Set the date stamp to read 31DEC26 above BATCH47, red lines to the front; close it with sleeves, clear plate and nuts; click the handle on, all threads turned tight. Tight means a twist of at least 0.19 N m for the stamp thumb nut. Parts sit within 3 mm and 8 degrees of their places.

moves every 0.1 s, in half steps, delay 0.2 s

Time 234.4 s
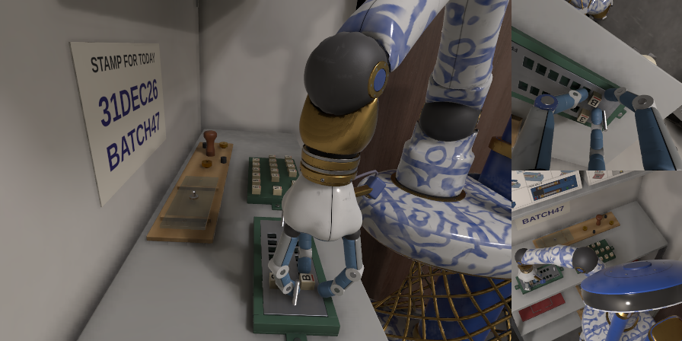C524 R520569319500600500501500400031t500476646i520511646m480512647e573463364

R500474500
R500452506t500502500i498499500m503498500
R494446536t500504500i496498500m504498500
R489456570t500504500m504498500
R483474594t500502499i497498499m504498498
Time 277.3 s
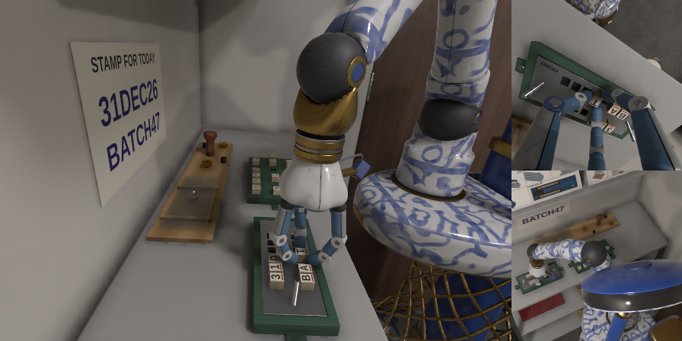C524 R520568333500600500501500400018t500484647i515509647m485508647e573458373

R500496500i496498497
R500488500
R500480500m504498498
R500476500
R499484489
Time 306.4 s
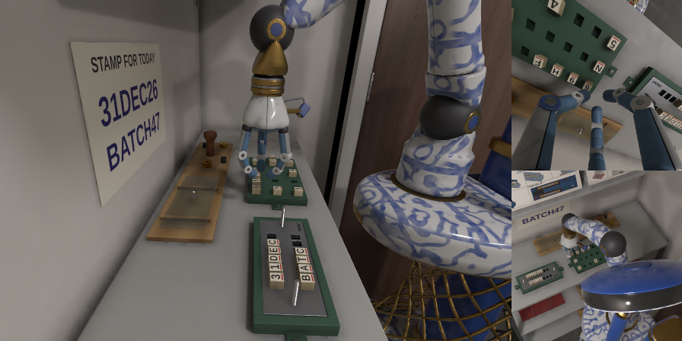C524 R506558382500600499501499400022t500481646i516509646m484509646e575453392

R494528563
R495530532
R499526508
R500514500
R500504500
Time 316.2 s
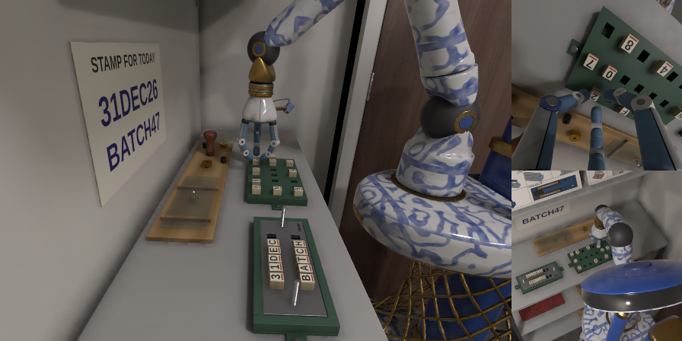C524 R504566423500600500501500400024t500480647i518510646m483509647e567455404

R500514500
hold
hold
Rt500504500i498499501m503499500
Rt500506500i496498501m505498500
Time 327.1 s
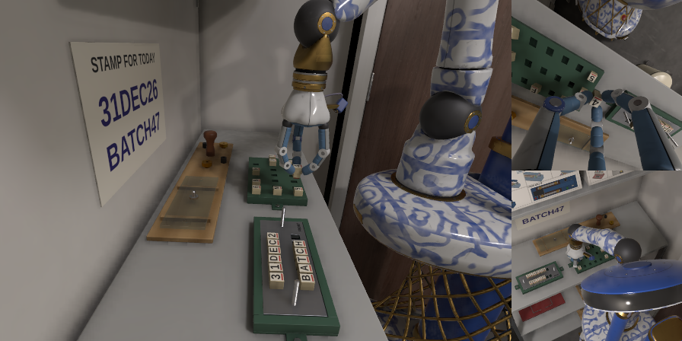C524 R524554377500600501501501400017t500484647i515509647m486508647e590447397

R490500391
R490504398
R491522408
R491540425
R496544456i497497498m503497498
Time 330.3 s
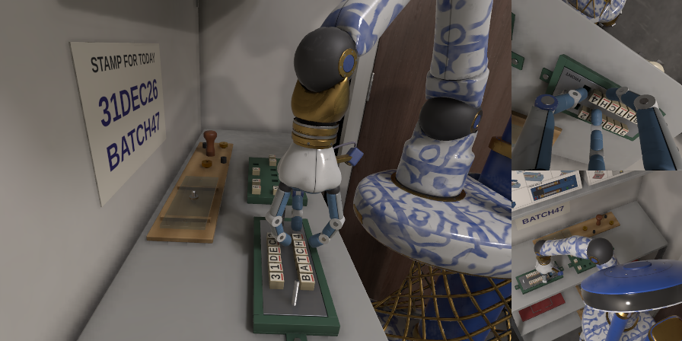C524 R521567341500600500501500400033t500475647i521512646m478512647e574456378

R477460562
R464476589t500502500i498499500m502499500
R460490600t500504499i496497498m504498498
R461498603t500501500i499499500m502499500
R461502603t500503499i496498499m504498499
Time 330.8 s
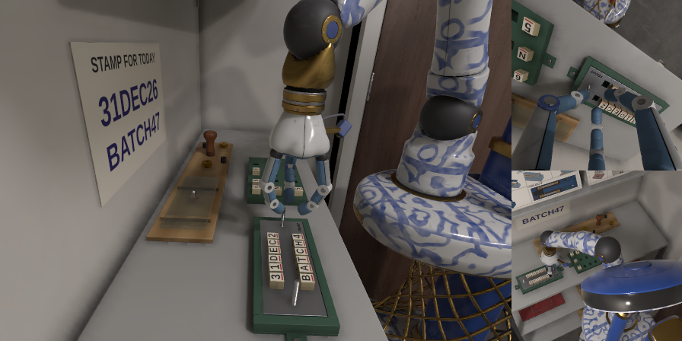C524 R516558352500600500501500400026t500479646i518511647m481511647e578453385

R462508599i497498499m503498499
R464518594t500499501i501500501m500500501
R472528571t500499501i502501501
R486532535m498501501e478510497
R497528509
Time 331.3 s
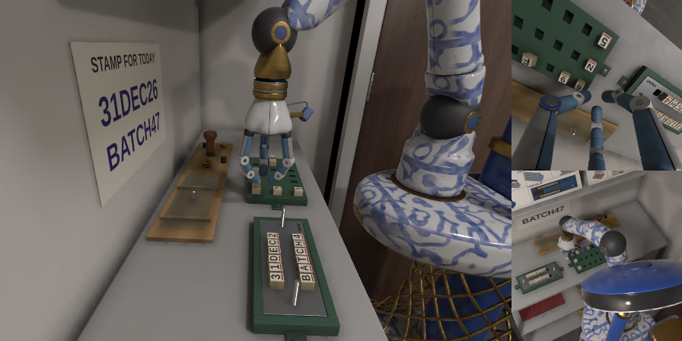C524 R506559379500600499501499400019t500482646i515508645m485509645e573453392

R500516500
hold
hold
hold
R499510502
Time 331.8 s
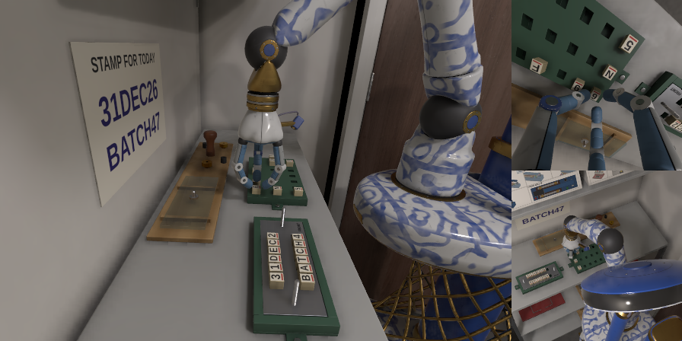C524 R504565383500600500501500400023t500480647i517510646m483510646e570455392

R499520502
R500520500
R500514500
hold
Rt500499500
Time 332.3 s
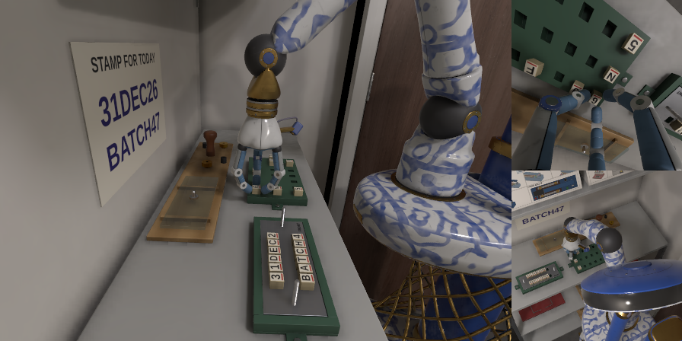C524 R504568383500600500501500400023t500481647i517510646m483510646e568455392

Rt500502500i498499500m502499500
Rt500504500i496498500m504498500
hold
Rt500502500i496498500m504498500
Rt500502499i497498498m503498498
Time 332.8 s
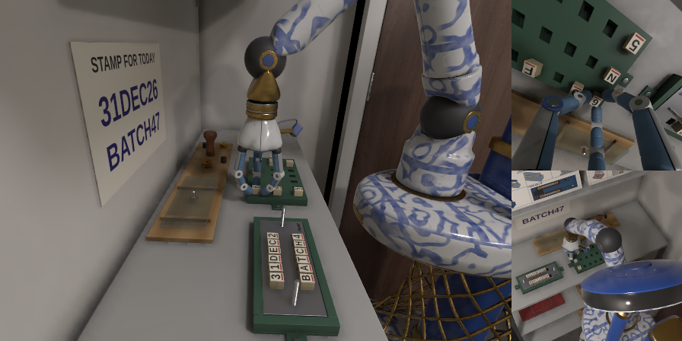C524 R504569383500600500501500400018t500484647i515509647m485509647e568456391

Rt500503498i496498497m504498497
hold
R500496500i496498498m504498498
R500488500
R500480500
R501472498
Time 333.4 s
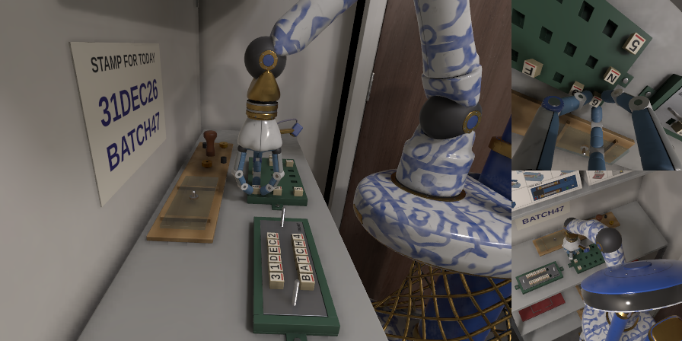C524 R504569383500600500501500400017t500484646i515508646m486508646e568456392

R503458492
R503448480
R508450452
R513462424
R515478406
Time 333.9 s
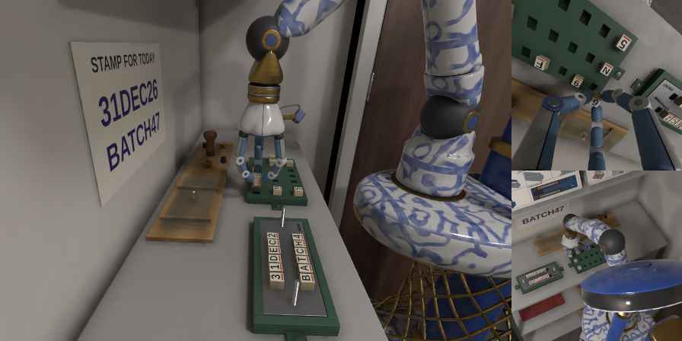C524 R504560382500600500501500400017t500484646i515508646m486508646e573453392

R516492402
R517500400
R517504405
R514524420
R509544442
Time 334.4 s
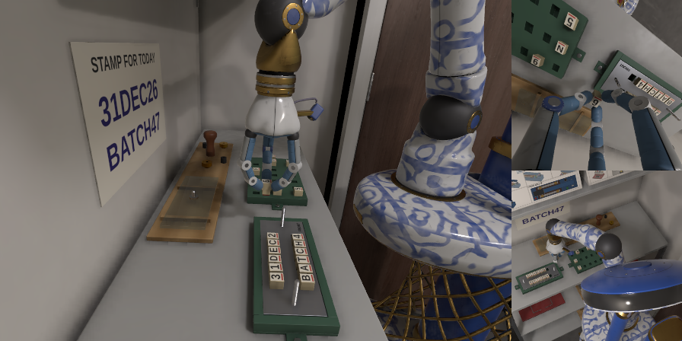C524 R508554358500600501501501400017t500484646i515508646m486508646e575453386

R504546470
R501534490
R500520500
hold
R499502502
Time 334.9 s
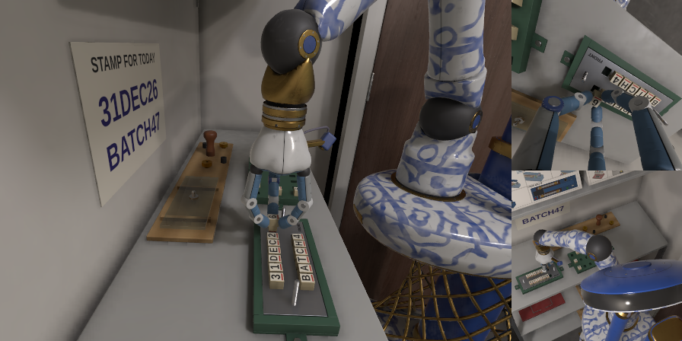C524 R510563345500600500501500400017t500484646i515508646m486508646e570457379

hold
hold
hold
R500502500
R501506503
R501510503
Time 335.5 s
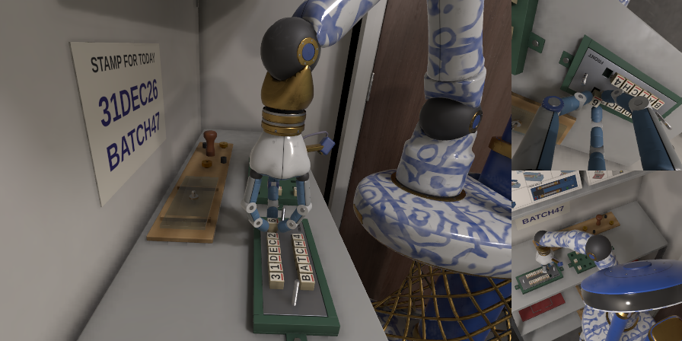C524 R510564346500600500501500400017t500484646i515508646m486508646e570457379

R500510500
R500508500
hold
hold
hold
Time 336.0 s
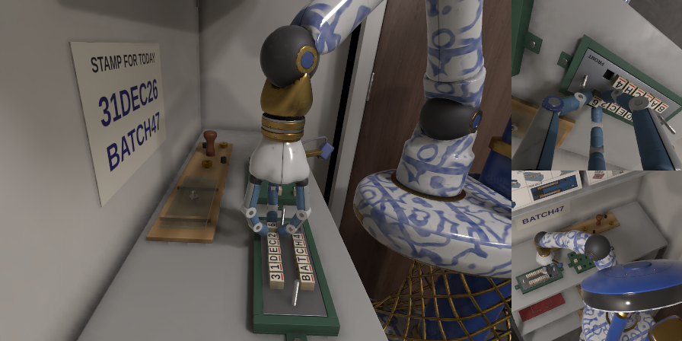C524 R510567346500600500501500400017t500484646i515508646m486508646e569458379

Rt500501499i498499499m502499499
Rt500500499i499500500m501500500
Rt500499500i501501500m499501500
Rt500498500i502501500m498501500
Rt500498501i502501500m498501500
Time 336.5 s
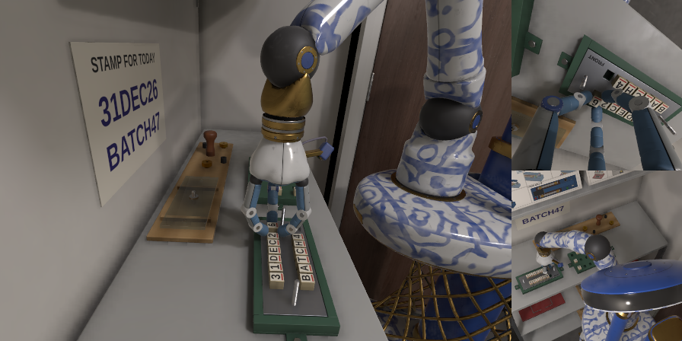C524 R510567346500600500501500400018t500483646i515509646m485509646e569458379

Rt500497500i503501500m497501500
Rt500494500i505503500m495503500
Rt500494500
hold
hold
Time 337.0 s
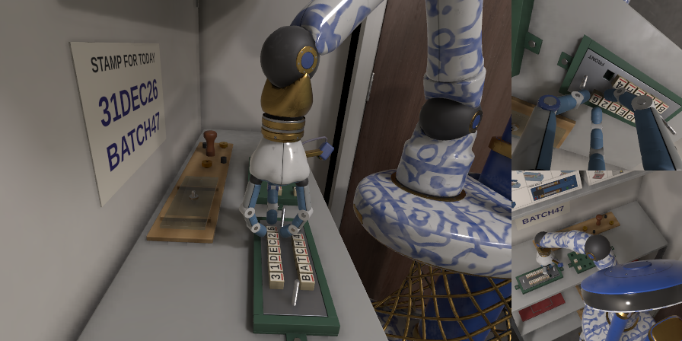C524 R510567346500600500501500400028t500478646i519511646m481511646e569458379

R499484502
R501456504
R502448530t500504500i496498500m504498500
R506462571
R505482603t500504500
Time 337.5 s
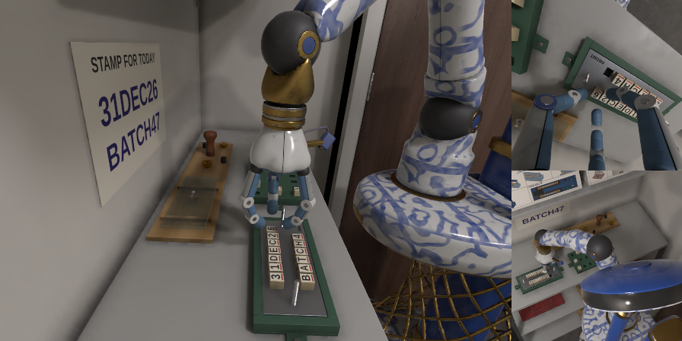C524 R511560348500600500501500400032t500476646i521512646m479512646e572456382

R506492614i497498499m503498499
R507498616i499499500m501499500
R507500616t500502499i497498499m503498499
R507500616t500500501i500500501m500500501
R507500616t500502499i497498499m503498499
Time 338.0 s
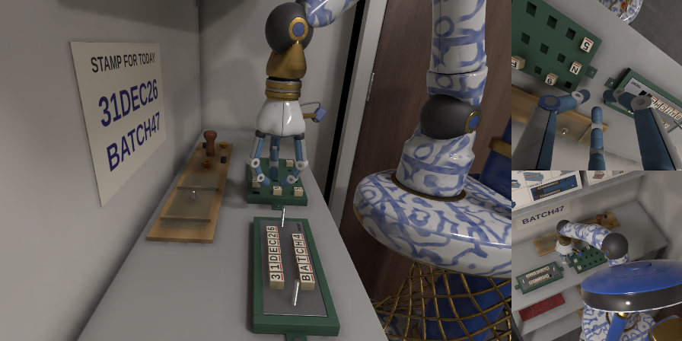C524 R512557374500600499501499400023t500480646i517510646m483510646e578451392

R507500616t500499501i501501501m499501501
R505500616e506498519
R505500616m498501501
R507500616
R508506614
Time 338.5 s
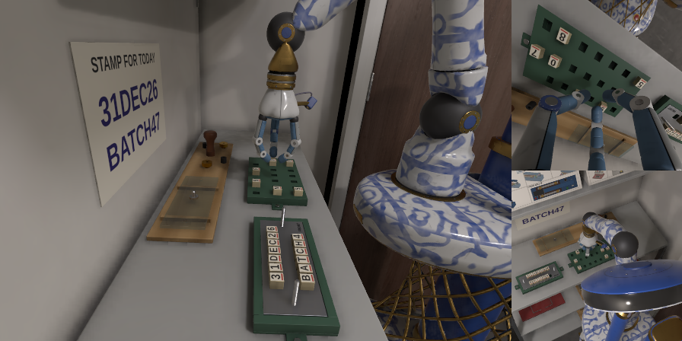C524 R514557407500600499501499400023t500480647i516510647m484510647e581449401

R506518608
R504528582
R502534545
R502530513
R499518502
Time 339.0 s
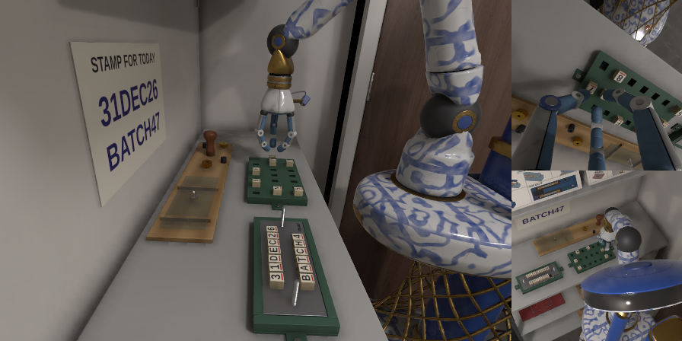C524 R515562430500600499501499400023t500480647i517510647m483510647e577451406

hold
hold
hold
R500510500
R500520500
R499520497
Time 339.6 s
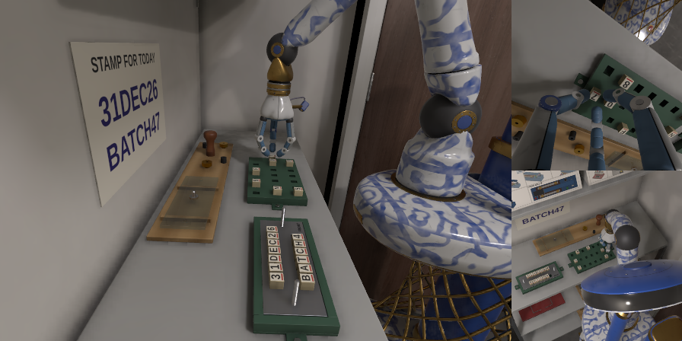C524 R515565431500600500501500400023t500480647i517510647m483510647e574452406

R499514497
R500506500
hold
hold
Rt500503500i497498500m503498500
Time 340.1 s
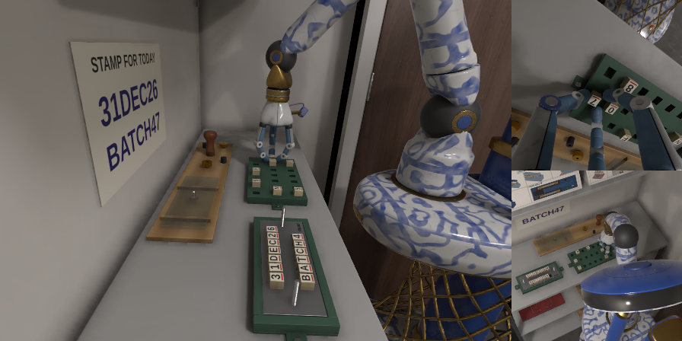C524 R515569431500600500501500400023t500480647i517510647m483510647e572453407

Rt500506500i495497500m505497500
hold
Rt500501500i498498500m505497500
Rt500504498i496497498m504498498
Ri495497497m505497497
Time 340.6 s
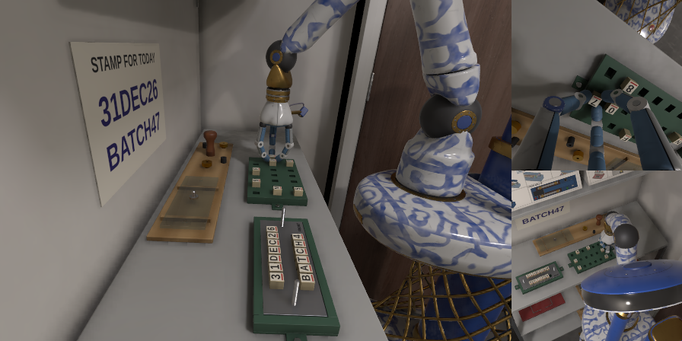C524 R515569431500600500501500400018t500483648i514509648m486508648e572453407

Rm504498497
R500496500
R500490500
R500480500
R501472498
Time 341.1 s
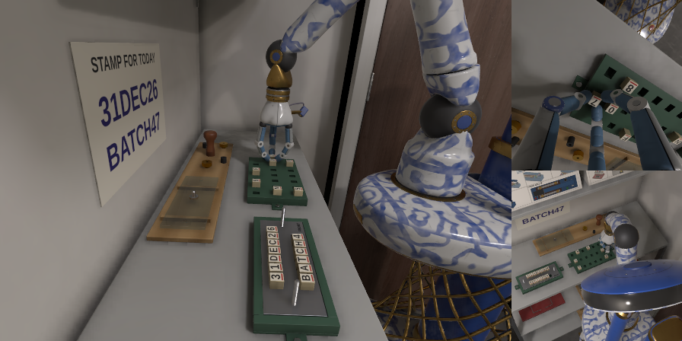C524 R515568431500600500501500400017t500483647i514508647m486508647e572453407

R501456492
R501446477
R503448448
R504462419
R506480401
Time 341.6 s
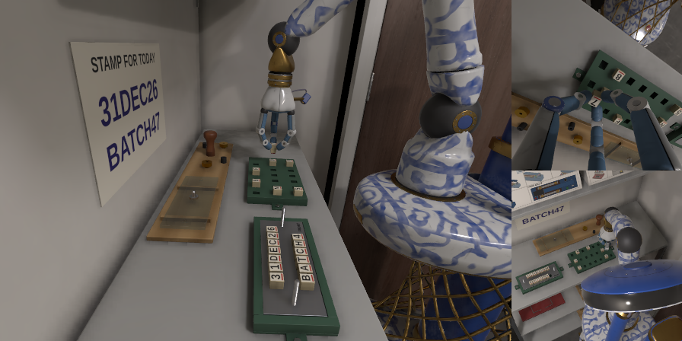C524 R516558428500600500501500400017t500483647i514508647m486508647e578450406

R507492397
R506500394
R506500394
R506500394
R506500394
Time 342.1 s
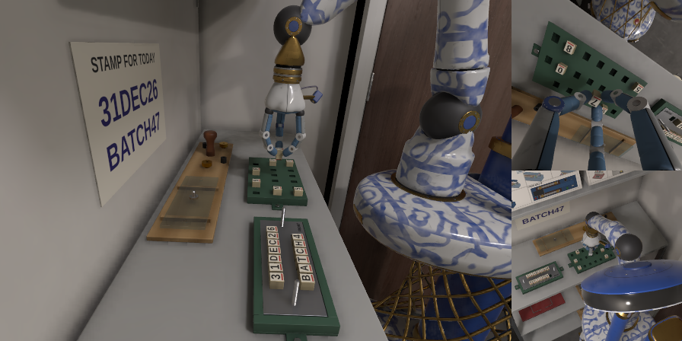C524 R517554401500600501501501400017t500483647i514508647m486508647e586448401

R506500394
R506500394
R508498395
R508500395t500504498i496497498m504497498
R505500396
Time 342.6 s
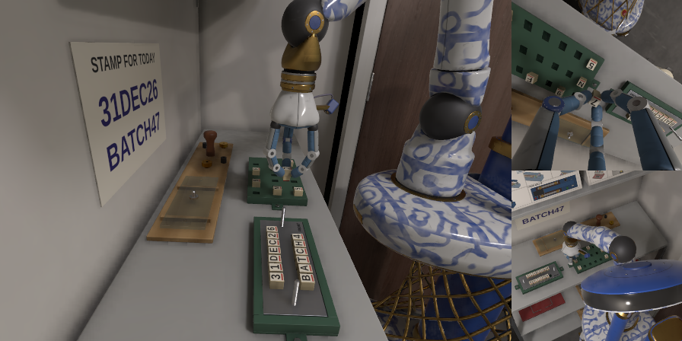C524 R519554374500600501501501400017t500483647i514508647m486508647e585449395

R505504398
R506522413e478514459
R505542436e475516460
R501544465
R500536487
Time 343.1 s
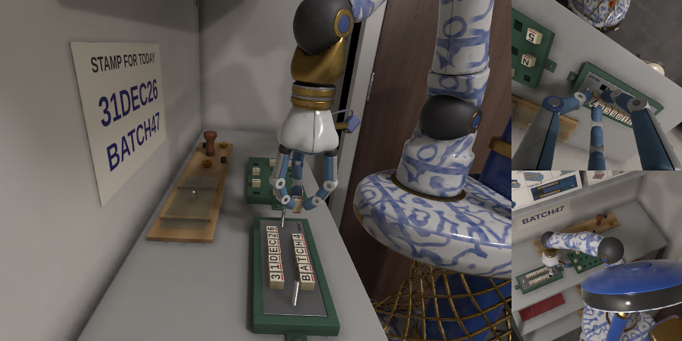C524 R520558349500600501501501400017t500483647i514508647m486508647e580452386

R500520500
R499510502
hold
hold
hold
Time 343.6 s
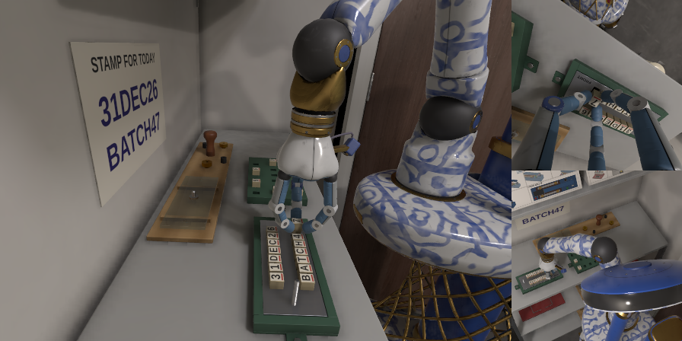C524 R520564346500600500501500400017t500483647i514508647m486508647e576454382

R500502500
R500506500
R500510500
R500512500
hold
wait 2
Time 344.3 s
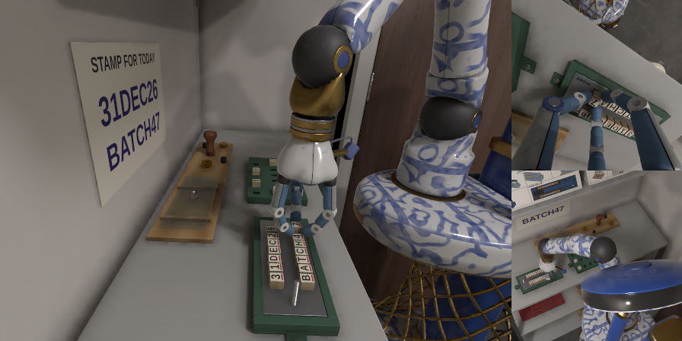C524 R520566346500600500501500400017t500483647i514508647m486508647e575455381

Rt500502499i498498499m502498499
Rt500501500i499500500m501500500
Rt500499500i501501500m499501500
Rt500498500i502501500m498501500
Rt500498500i502501500m498501500
Rt500497500i503501500m497502500
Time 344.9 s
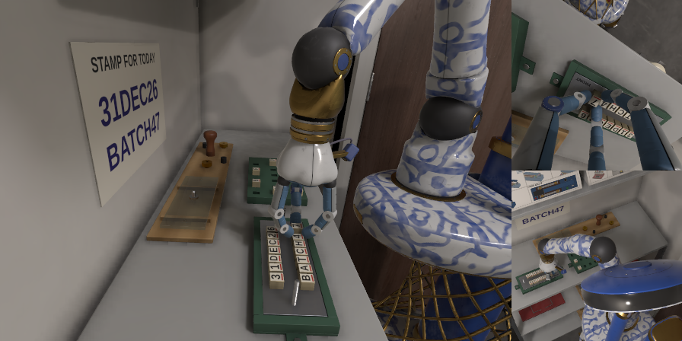C524 R520566346500600500501500400018t500482647i515509647m486508647e575455381

Rt500494500i506504500m494504500
hold
hold
Ri502501500
hold
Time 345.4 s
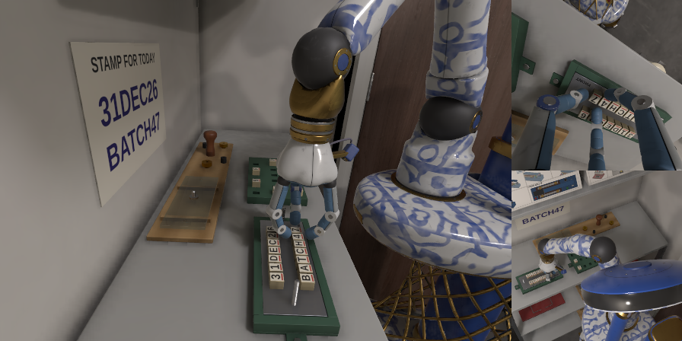C524 R520566346500600500501500400030t500476647i520512647m480512647e575455381

hold
R499486502500502500500
R499460504500504500500
R490448524500506500500t500502500i498499500m502499500
R474458559500510500500
R459476585500510500500
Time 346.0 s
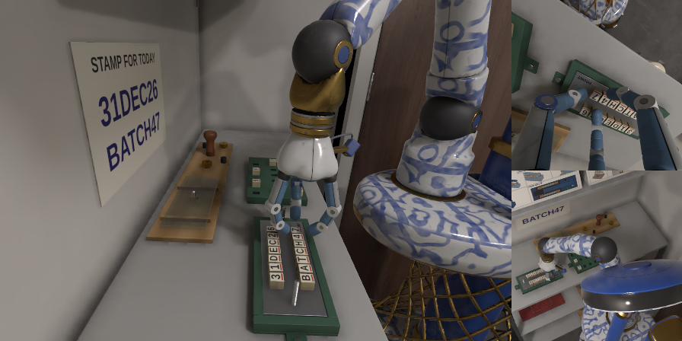C524 R520561346500600500499500400034t500475647i522513647m479513647e578453384

R454490599500510500500
R453498602500510500500
R453500602500512500500
R451500602500512500500
R453502602502510501500
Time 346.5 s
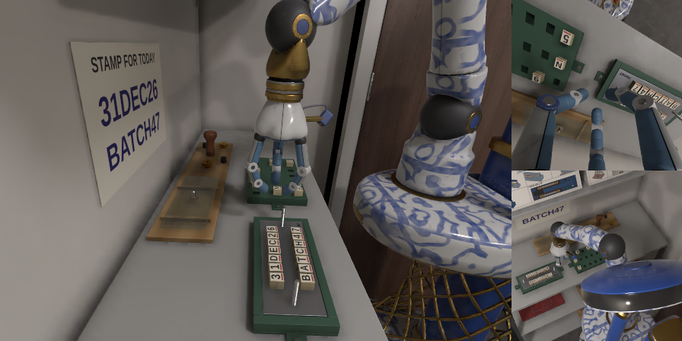C524 R511557367500600499491499400030t500477647i520512647m480512647e576452390

R453500602502510501500
R454500600502512501500
R454500600502512501500
R454500600502510501500e462520519
R453500602500510500500
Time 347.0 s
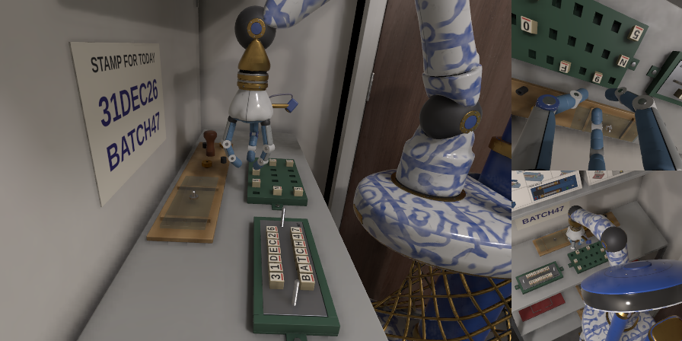C524 R498557394500600499481499402030t500477647i520512647m480512647e569455396

R452500600500510500500
R455508597501510503500
R460520588501510503500
R471530562502510501500
R485536531
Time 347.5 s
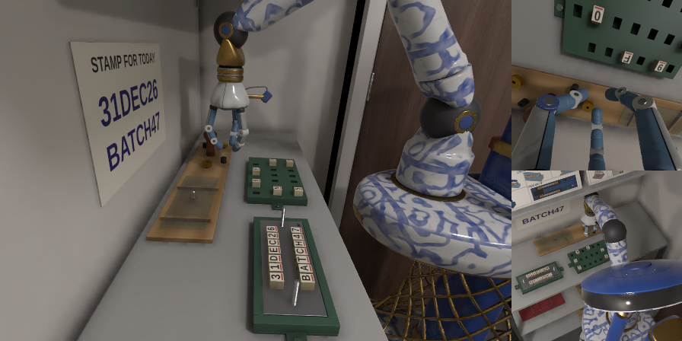C524 R485558422500600499471499404030t500477647i520512647m480512647e555463405

R496530507501504503500
R500516500
hold
hold
R501500498
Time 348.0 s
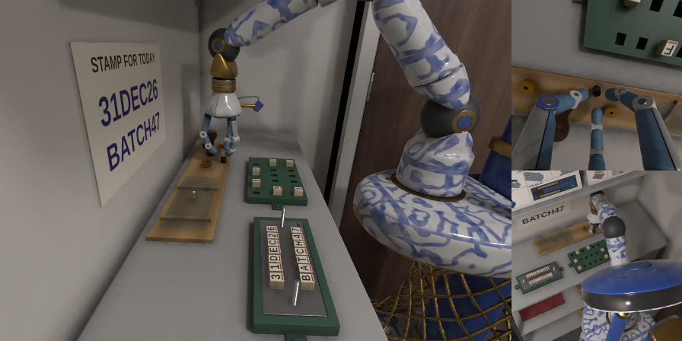C524 R481565428500600500467500406030t500477647i520512647m480512647e552466407

hold
hold
R502512501
R502524501
R502528501
R502522501
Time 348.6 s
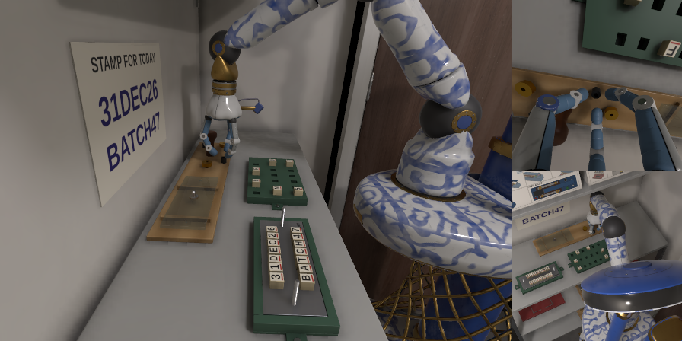C524 R482567428500600500467500406030t500477647i520512647m480512647e551466407

hold
hold
R502500501
Rt500507500i494497500m505497500
Rt500512500i490494500m510494500
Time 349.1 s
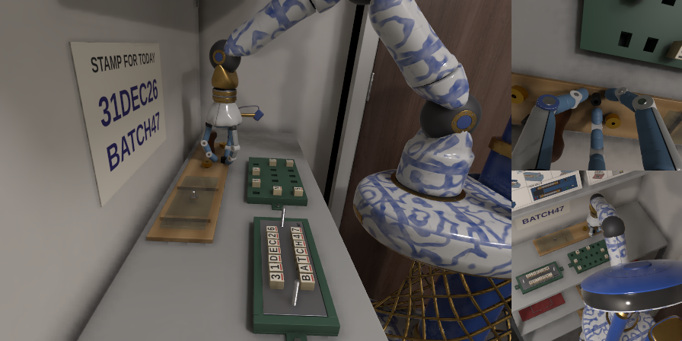C524 R482570428499600500467500406030t500477647i520512647m480512647e550468407

Rt500504498i495497498m505497498
Rt500502499i498498499m502499499
Rt500503500i499499500m501499500
Rt500505499i495497498m505497498
Rt500507498i492495497m508495497
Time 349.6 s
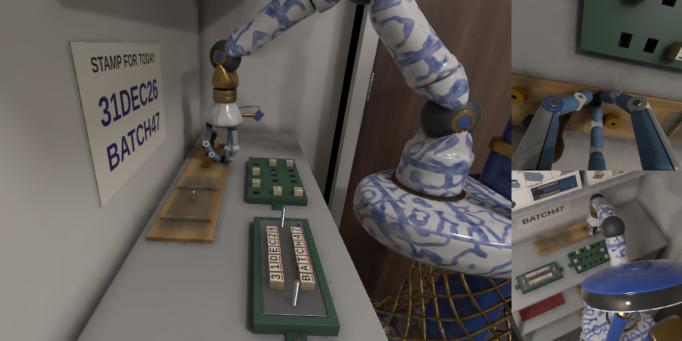C524 R482571428499600500467500406016t500484646i513508646m486508646e550468407

Rm508495496
R501486498
R503460492500496500500
R507440473500494500500
R517434442500492500500i493497497
